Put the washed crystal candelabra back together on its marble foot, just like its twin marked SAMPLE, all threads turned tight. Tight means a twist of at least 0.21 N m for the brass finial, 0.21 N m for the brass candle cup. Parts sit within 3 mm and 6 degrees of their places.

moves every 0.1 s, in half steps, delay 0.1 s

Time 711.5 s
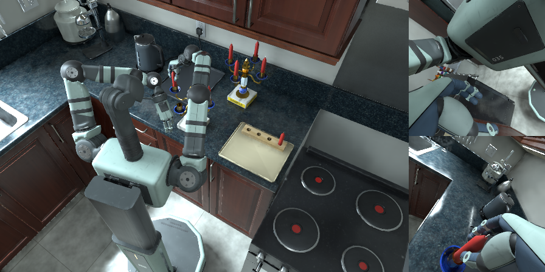C551 R460726524482597485441501581022t513522605i520555605m505557605r492535547e494682443 L456733451500600500454500589044t513489605i520432605m505433605r492466555e376670464

Rm500505500r500499505
Rr500499505
hold
hold
Rr500500501
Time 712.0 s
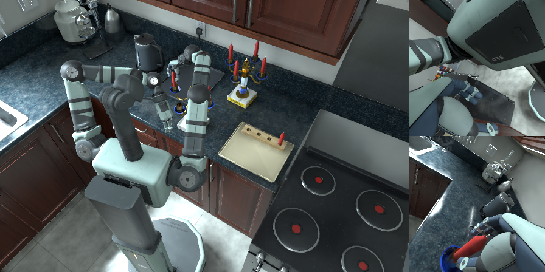C551 R460726524482597485441501581039t513513605i520565605m505565605r492534555e494682443 L456733451500600500454500589044t513489605i520432605m505433605r492466555e376670464

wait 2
R501490497
R504478498
R508462503
R510446506
R510432506
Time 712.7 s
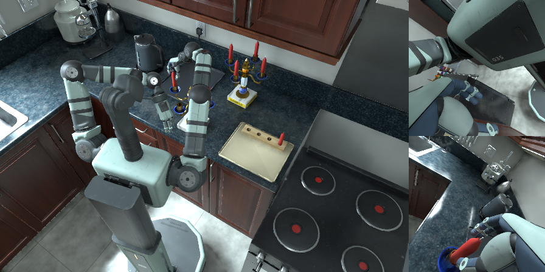C551 R461722524482597485441502581040t513513605i520565605m505565605r492534555e495684443 L456733451500600500454500589044t513489605i520432605m505433605r492466555e376670464

R513428503
R535440489500504500500
R564460472500508500500
R586478458500510500500
R598488450500512500500
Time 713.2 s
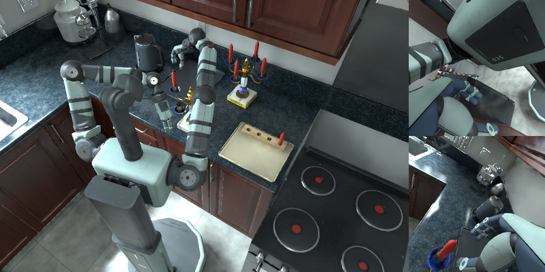C551 R469706524481597485443502582040t513513605i520565605m505565605r492534555e500686444 L455733451500600500454500589044t513489605i520432605m505433605r492466555e376670464

R601498451500514500500
R598504454500514500500
R596514455500512500500
R593522457500512500500
R593532457500514500500
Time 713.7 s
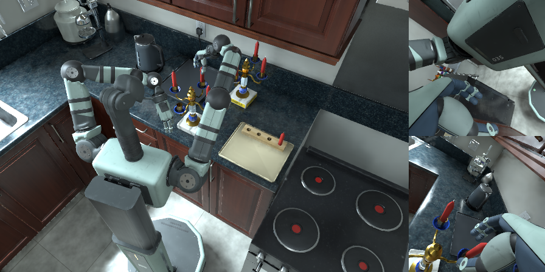C551 R495706512479597488453501588040t513513605i520565605m505565605r492534555e511675430 L456733451500600500454500589044t513489605i520432605m505433605r492466555e376670464

R590538456500514500500
R588544457500514500500
R586548458500512500500e520502486
R586552461500512500500
R586552461500514500500
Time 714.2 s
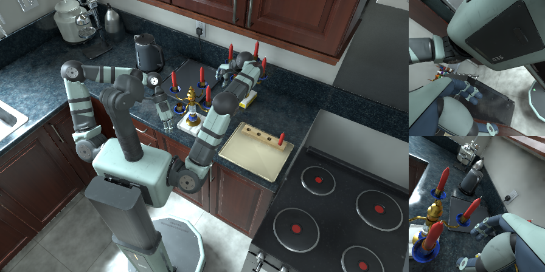C551 R519717502477597491465500594040t513513605i520565605m505565605r492534555e517671421 L456733451500600500454500589044t513489605i520432605m505433605r492466555e376670464

R587552460498514501500
R586550458500514500500
R586552458500514500500
R586552458500514500500
R586552461500512500500
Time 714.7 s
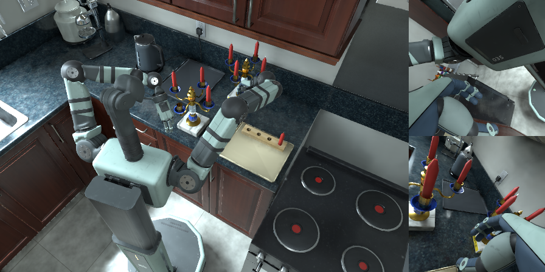C551 R543731492475597494477500597040t513513605i520565605m505565605r492534555e525674417 L456733451500600500454500589044t513489605i520432605m505433605r492466555e376670464

R586550461499512498500
R586550461499514498500
R586550461500514500500
R585550459500514500500
R585550459500514500500
